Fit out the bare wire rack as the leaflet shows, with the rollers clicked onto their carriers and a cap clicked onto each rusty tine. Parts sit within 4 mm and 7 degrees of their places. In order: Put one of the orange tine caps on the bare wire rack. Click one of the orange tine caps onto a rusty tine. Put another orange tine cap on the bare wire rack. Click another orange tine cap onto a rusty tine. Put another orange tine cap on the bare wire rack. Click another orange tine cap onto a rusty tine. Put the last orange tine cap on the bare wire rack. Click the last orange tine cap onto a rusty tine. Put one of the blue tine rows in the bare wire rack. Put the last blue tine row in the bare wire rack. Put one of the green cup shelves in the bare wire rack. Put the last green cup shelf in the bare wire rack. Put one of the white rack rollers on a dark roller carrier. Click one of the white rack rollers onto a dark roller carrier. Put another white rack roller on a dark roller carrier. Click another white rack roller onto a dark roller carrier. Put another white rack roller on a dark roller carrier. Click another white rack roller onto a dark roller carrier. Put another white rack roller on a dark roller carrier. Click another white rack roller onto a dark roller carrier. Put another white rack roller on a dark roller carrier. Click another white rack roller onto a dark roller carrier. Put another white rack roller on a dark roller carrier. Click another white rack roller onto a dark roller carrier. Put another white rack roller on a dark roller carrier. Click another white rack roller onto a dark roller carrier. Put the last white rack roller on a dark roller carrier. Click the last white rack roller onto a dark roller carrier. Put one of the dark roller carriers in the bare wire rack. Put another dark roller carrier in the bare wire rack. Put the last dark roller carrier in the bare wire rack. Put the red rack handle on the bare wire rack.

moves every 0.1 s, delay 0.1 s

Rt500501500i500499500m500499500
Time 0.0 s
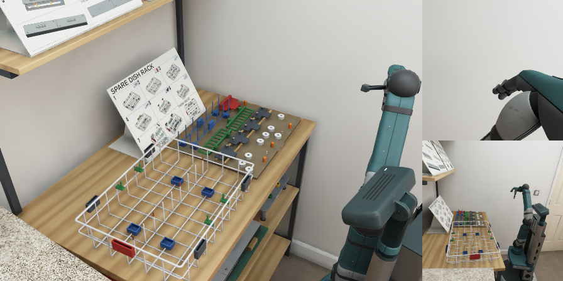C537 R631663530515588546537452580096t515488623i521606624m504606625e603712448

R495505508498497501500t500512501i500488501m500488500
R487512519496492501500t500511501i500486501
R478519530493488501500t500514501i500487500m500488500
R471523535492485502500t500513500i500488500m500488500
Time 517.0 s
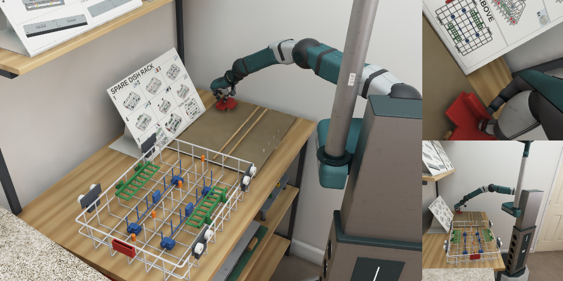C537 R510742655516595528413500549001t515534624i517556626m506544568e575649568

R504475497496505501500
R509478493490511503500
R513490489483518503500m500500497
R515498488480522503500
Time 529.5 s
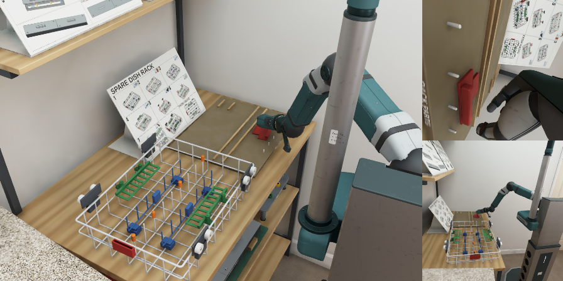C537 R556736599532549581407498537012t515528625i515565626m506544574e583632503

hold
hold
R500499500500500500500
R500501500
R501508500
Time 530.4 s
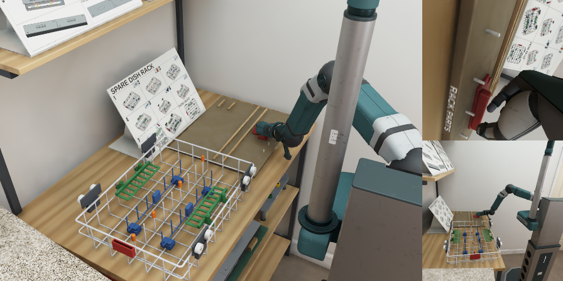C537 R556743598531544584406501535012t515528625i515565626m506544574e582638505

hold
hold
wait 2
Rt500507500i500494500
hold
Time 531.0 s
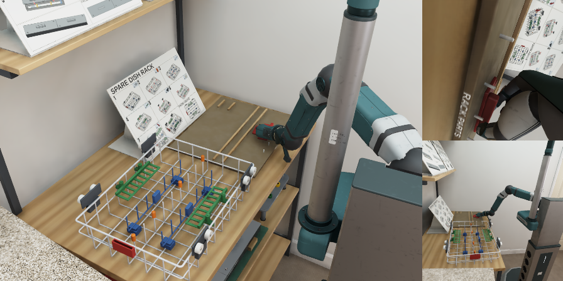C537 R556745598531543584406500535011t515528625i515565626m506544574e581641505

Rt500507500i500494500
Rt500506500i501494500
Rt500506500i501494500
Rt501504498i501495498
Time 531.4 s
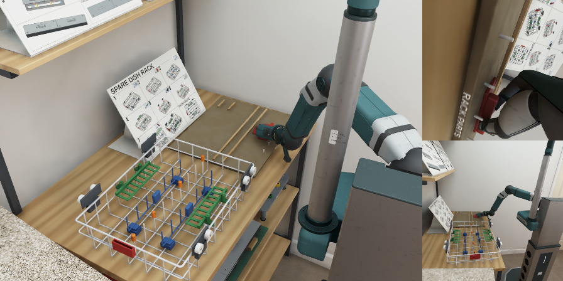C537 R556745598531543584406500535001t515535625i516559626m506544574e581641505

Rt501509496i501491496m500500498
Rt501514494i502487494m500500497
Rt501514495m500500497
Rm500500497
Rm500500497
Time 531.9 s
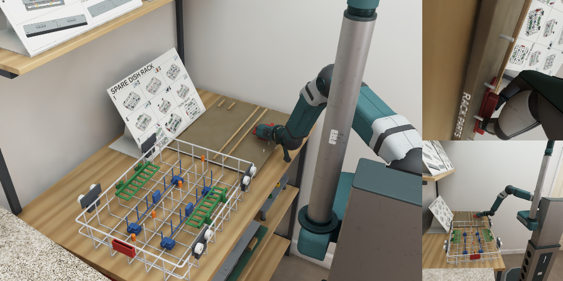C537 R556745598531544584406500535000t515536624i516558625m506544571e581641505

Ri502487496m500500497
hold
R500498500m500500497
R500490500
R500481500
R500476500m500500497
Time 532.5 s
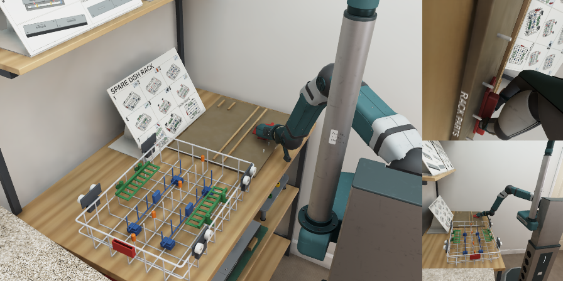C537 R556743598531544584406500535000t515536624i516558626m506544567e581640505

R500477499
R501485500
hold
hold
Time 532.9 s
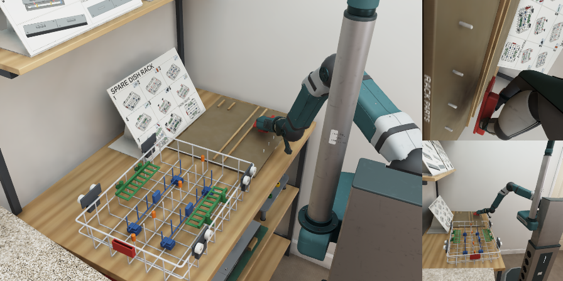C537 R556735598531543584406500535000t515536624i516558626m507544564e582632503

R500500500
R498499498500499499500
R487494490501495493500
R474488481502489486500t502513496m500501499
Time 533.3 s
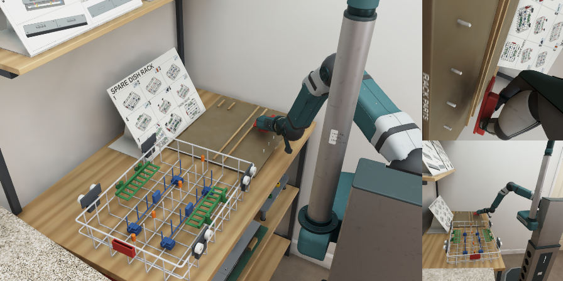C537 R556735598531543584406501534000t515536624i516558626m507544564e582632503

R465483472503485481500
R461482468503483479500
R461481465504481478500
R462481464505481478500
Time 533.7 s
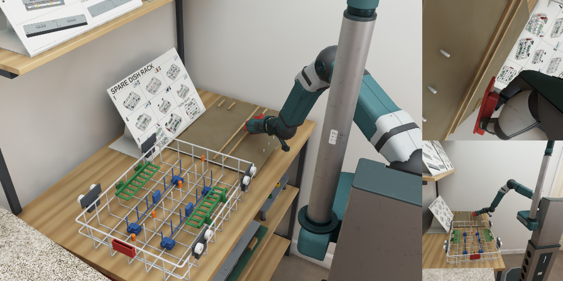C537 R543729588524534591404523516000t515536624i516558626m507545563e576624498

R463481463506480478500
R465480462506480478500
R467480461507479478500
R468480461507479479500
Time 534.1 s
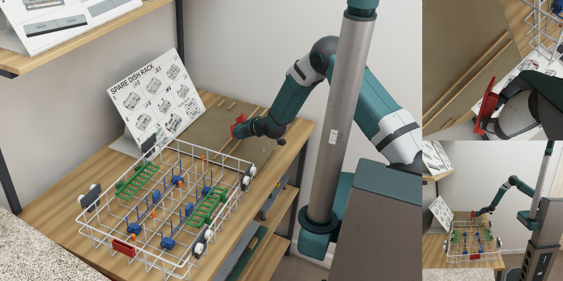C537 R529721576508522597413548496000t515536624i516558626m507545563e570614489

R469480460508479479500
R471480460508478480500
R472481460509478481500
R472482462509478481500
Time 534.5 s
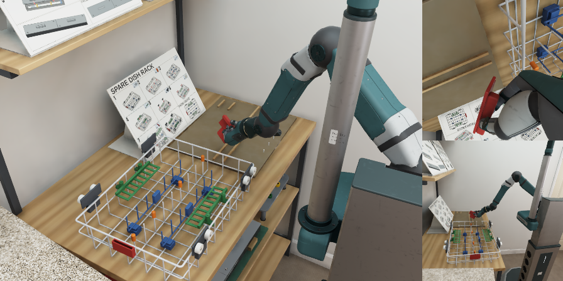C537 R513712557480512597439576478000t515536624i516558626m507545563e566604479

R470485464509477482500
R467488467509477482500
R463492469510477483500
R462495472510478484500
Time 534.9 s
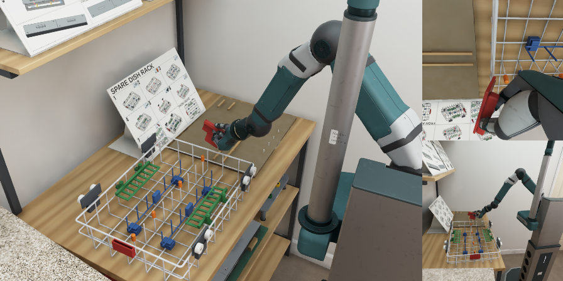C537 R500706542453509588469592474000t515536624i516558626m507545563e564598470

R465499476508480487500
R471500480506484490500
R483500488504490494500
R493499495
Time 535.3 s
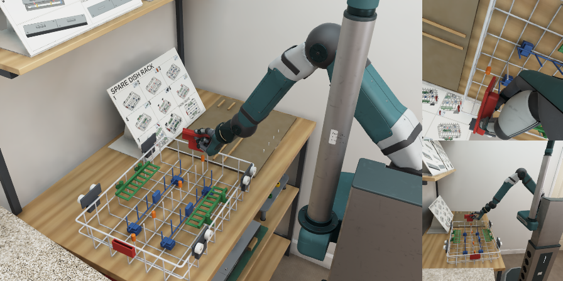C537 R485705532432511572494598480000t515536624i516558626m507545563e560598465

R499499499
hold
hold
B496500499
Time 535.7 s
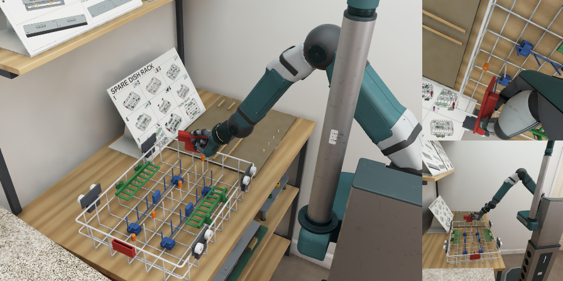C537 R483704531429511570497598482000t515536624i516558626m507545563e560598465

B488500498
B479500497
B470500497
B462500495
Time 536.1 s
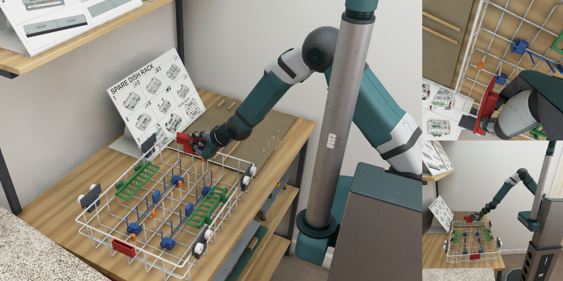C537 R482704526430511570497598482000t515536624i516558626m507545563e558598461

B454500494
B447500492
B440500492
B435501491
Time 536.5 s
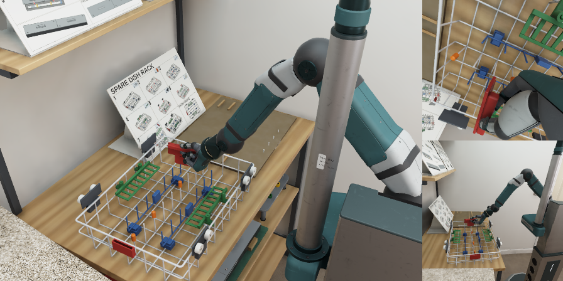C537 R475704511431511572496598482000t515536624i516558626m507545563e551598445

B431501490
B429501490
B427501491
Rt503512496i502486495 B426501490
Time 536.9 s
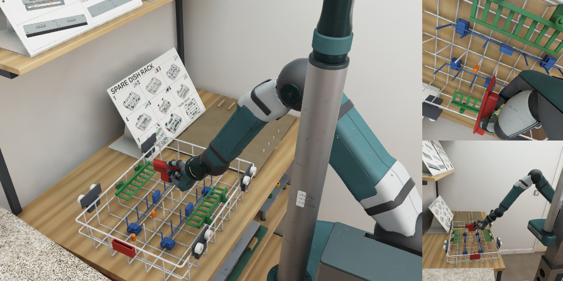C537 R465704489433511574496598482000t515536624i516558626m507545563e540598422

B425501490
B426501490
B429500491
B433500492
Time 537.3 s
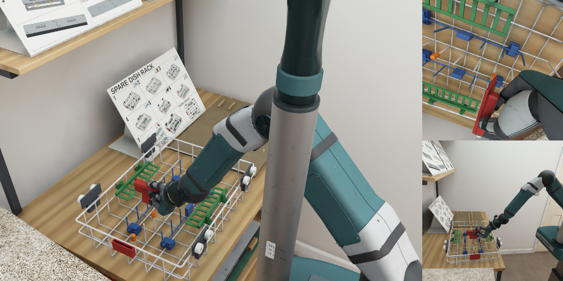C537 R454704465436511576495598482000t516536624i516558626m507545563e526598397

B438500491
B443501490
B450500492
B456500494
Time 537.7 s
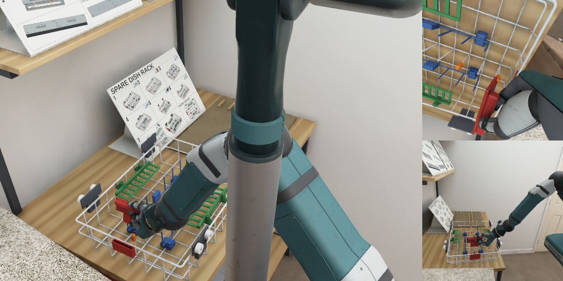C537 R445704447438511577495598482000t516536624i516558626m507545563e514598375

B465500496
B473500495
B482500498
B491500498
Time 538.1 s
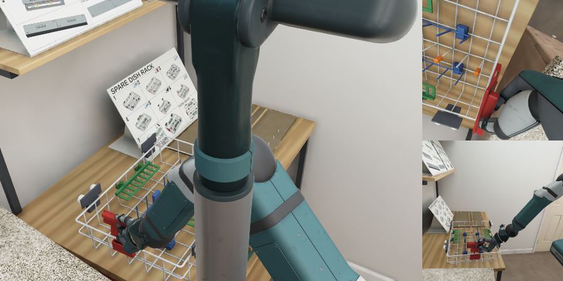C537 R439704436438511578495598482000t516536624i516558626m507545563e507598363

hold
hold
Rt500512496
hold
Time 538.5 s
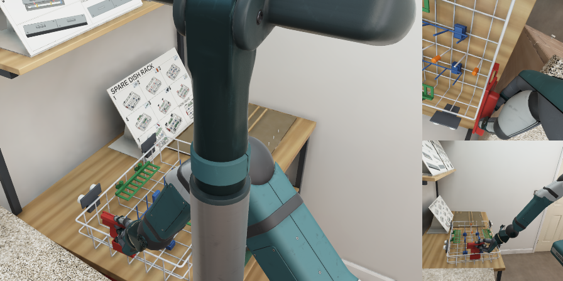C537 R439704436439511578495598482000t516536624i516558626m507545563e506598361

hold
hold
R503509501499501500500
R504516502
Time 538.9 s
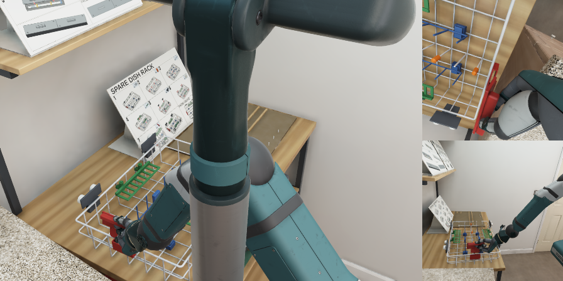C537 R438705436439511578495598482000t515536624i516558626m507545563e506598361

R504514502499501500500
hold
hold
hold
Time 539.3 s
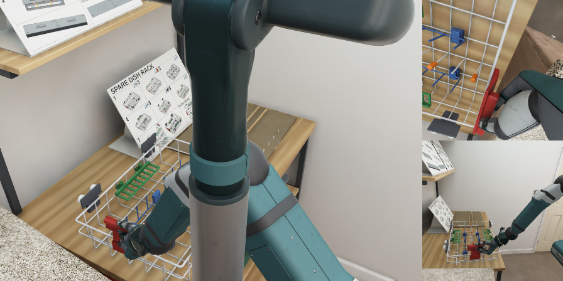C537 R440709436440512579494598481000t515536624i516558626m507545563e505601363

R500499502499500499500
R500498504499500498500
hold
hold
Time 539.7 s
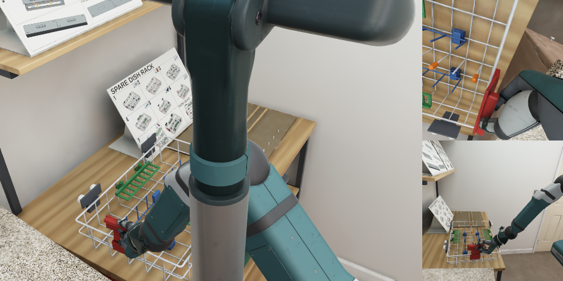C537 R440709437440514579496598480000t515536624i516558626m507545563e505601363

hold
R501500502
R502500503
R502500502500500499500
hold
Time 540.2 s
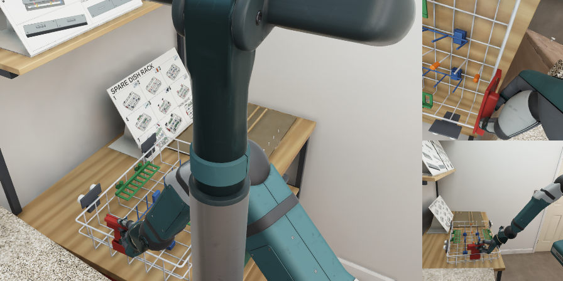C537 R440709438440514579496598480000t515536624i516558626m507545563e505601363

R500500500
hold
hold
R499500499500500501500
R499500498
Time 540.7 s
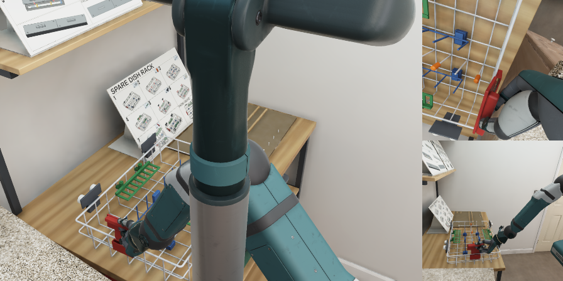C537 R440709438440514579497598480000t515536624i516558626m507545563e505601363

R499500498
hold
hold
hold
R501503500
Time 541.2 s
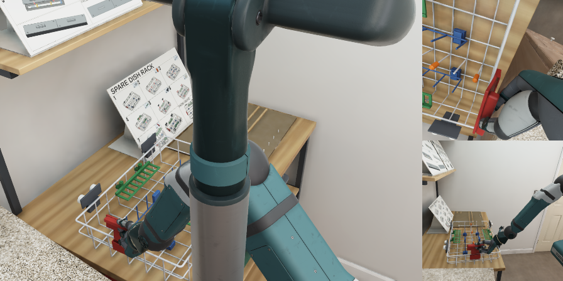C537 R440709438440514579496598480000t515536624i516558626m507545563e505601363

R501507500
R500509500
R500508500
hold
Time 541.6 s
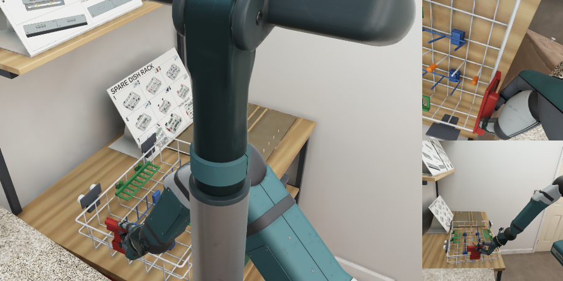C537 R440712438440514579496598480000t515536624i516558626m507545563e504603364

hold
hold
hold
R499502498
R498504495499500500500
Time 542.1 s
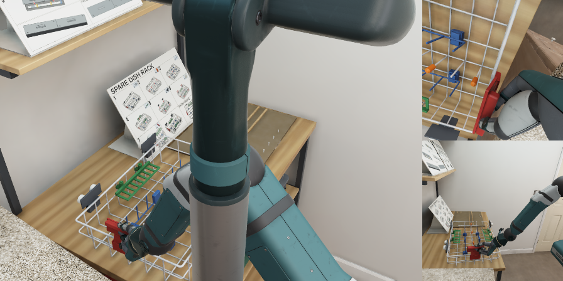C537 R440712438440514579496598480000t516536624i516558626m507545563e504603364

R498505494499500501500
R498505494
R498505495499500500500
R498506496499500500500
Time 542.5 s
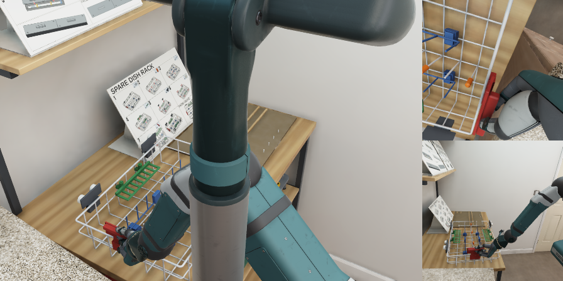C537 R439715435440514579495598479000t514536624i516558626m507545563e503604364

R499507498
R500508499
R500505499t504511497i503485494
hold
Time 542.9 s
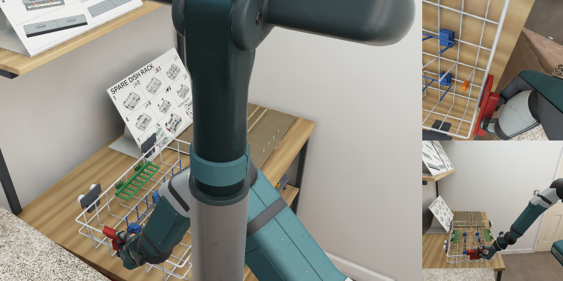C537 R438718435440514579495598479000t514536624i516558626m507545563e502606365

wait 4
R501500499
hold
hold
R501494499
R501488499
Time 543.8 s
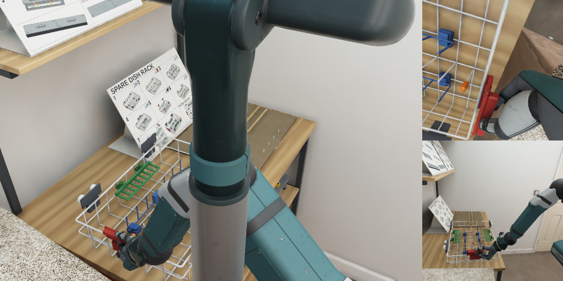C537 R438718435440514579495598479001t514536624i517557625m507545563e501606365

R500484499
R500484499t504512496i501486494
R500485500
R500486500
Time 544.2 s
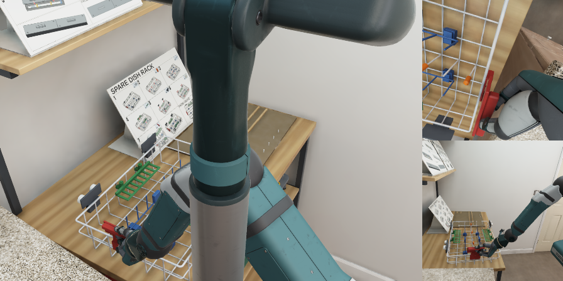C537 R438712435440514579495598478000t515536624i516557625m507545563e503603363

R500491499
Ri502488495
hold
hold
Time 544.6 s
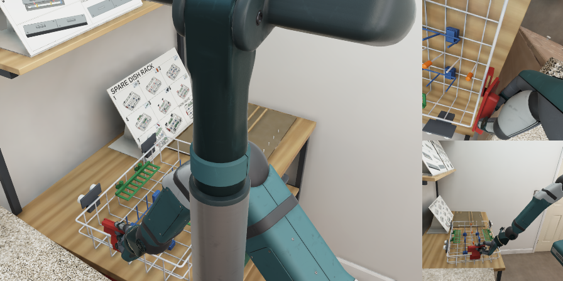C537 R438709434440514579495598478001t517535625i516557625m507545563e505600362

hold
R502500504502500501500
R504501507504499501500
R505502509505499501500
R505501508505499501500t500513496
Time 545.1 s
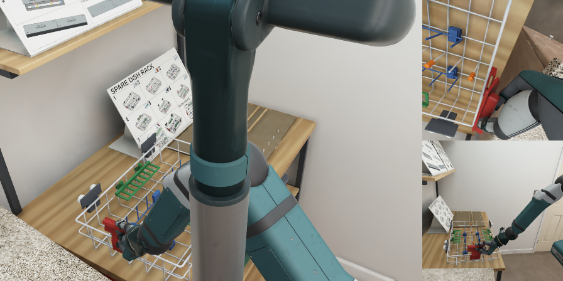C537 R439709436439512579495598481001t517535625i516557625m507545563e505601363

R504500505
R502500502
hold
hold
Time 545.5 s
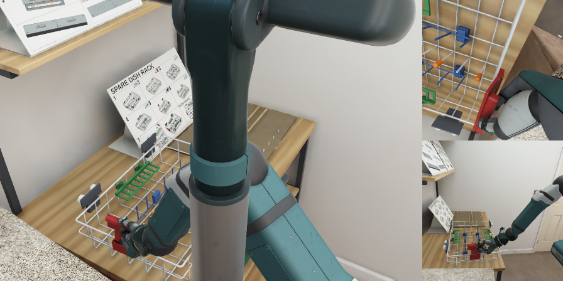C537 R440709438439508579494599485001t516535624i516557625m507545563e505602364

hold
hold
R500500501
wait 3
R500503499501500501500
R499507498
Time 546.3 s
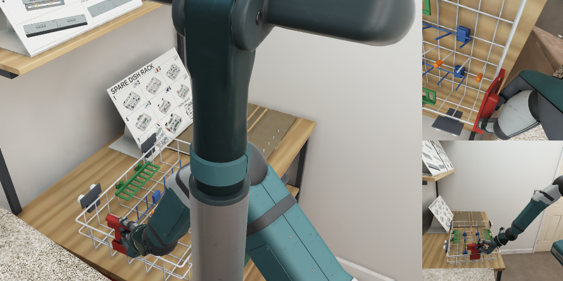C537 R440709438439508579494599485001t516535624i516557625m507545563e505602364

R499509498
R499507499
R501506499
hold
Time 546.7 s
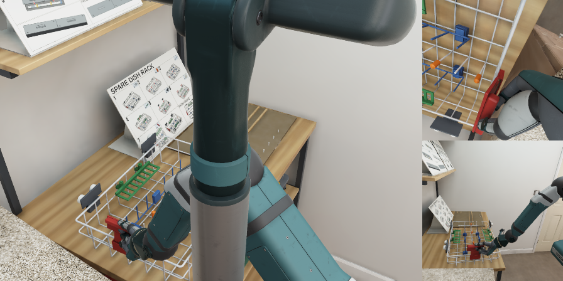C537 R440712438439506579493599486001t516534625i516556624m507545563e503604365

Rt500515495i501491497
hold
R500502499
R500498500
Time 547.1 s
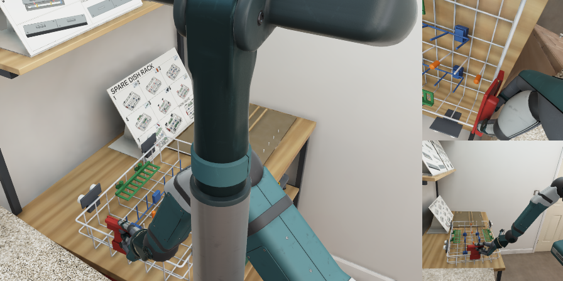C537 R440712438439506579493599487002t516532625i516554624m507545563e503604365

R500493500
R500493500t501517495
hold
hold
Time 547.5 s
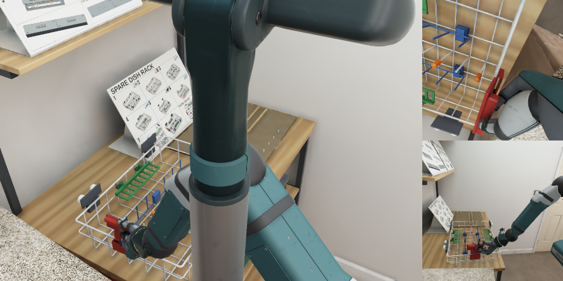C537 R440710438439507579493599486001t515535624i516557625m507545563e504603365

Rt501513496i502487496
hold
R500498498498500499500
R499497497497501498500
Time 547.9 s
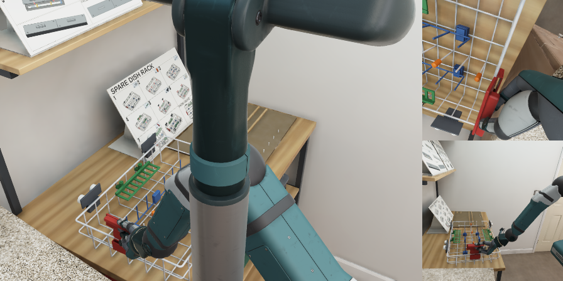C537 R440710438439507579493599486001t515536624i516557626m507545563e504603364

R499497498497500499500
hold
hold
R500500500499500499500
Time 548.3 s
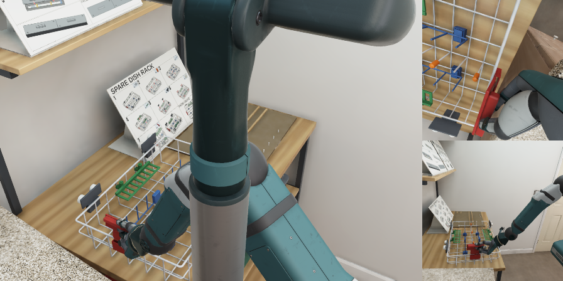C537 R439709437439511579495598483001t515536624i516557626m507545563e505602364

R500500499498500498500
R500499499497500497500
R500499499497500497500
R500500500
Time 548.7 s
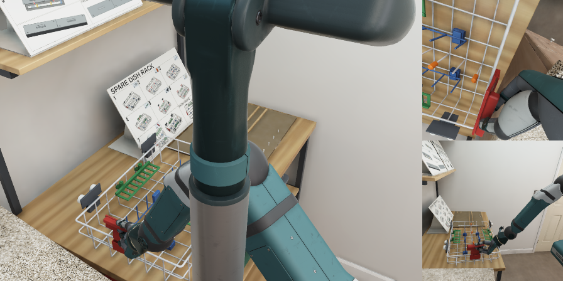C537 R439709437440515578498598480001t515536624i516557626m507545563e505601363

hold
R500500500
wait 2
R501499501
R502498502501499499500
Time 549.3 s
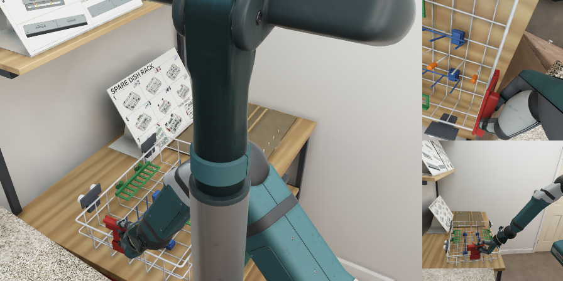C537 R439710437440516578499598479001t515536624i516557626m507545563e505601363

hold
hold
R501500500
hold
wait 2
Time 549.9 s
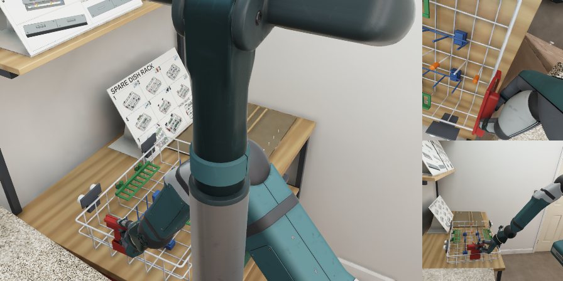C537 R440709438439516578500598480001t515536624i516557626m507545563e505601363

R500503500
R500507500
R500509500
R500508500
R501506499
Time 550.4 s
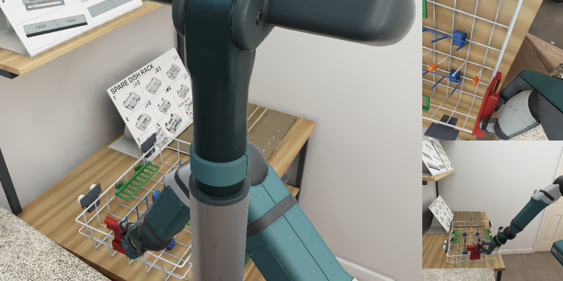C537 R440711438439516578499598480001t515535625i516556625m507545563e504602364

Rt503515495i502490496
hold
hold
R500500500t502517495i501493497
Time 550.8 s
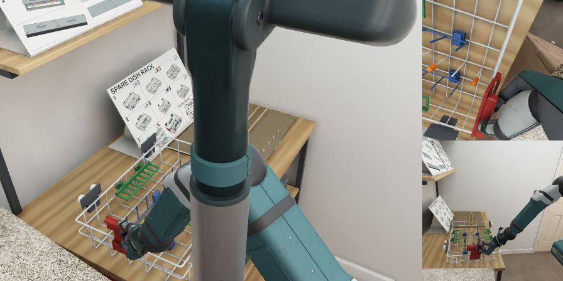C537 R440712438439515578499598480003t515532625i517554625m507545563e504603364

R500498499
R500497498
R499498497499500500500
Rt502515495i502489495
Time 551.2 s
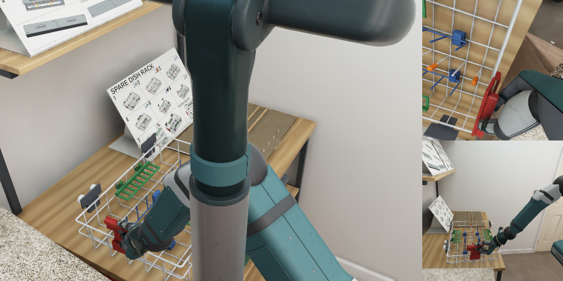C537 R440711437439516578499598480001t515535625i516556625m507545563e505602364

hold
hold
hold
R500502500
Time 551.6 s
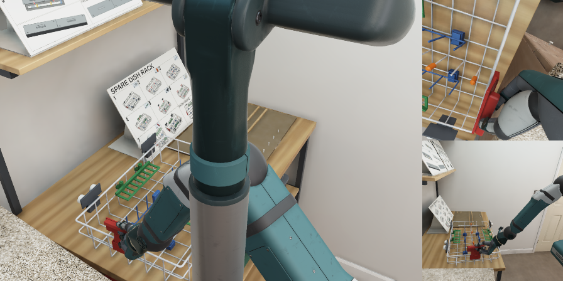C537 R439711437439516578499598479001t516536624i516558625m507545563e504602363

R500505500
R499507499
R499506498t502513496i502487496
R499505497
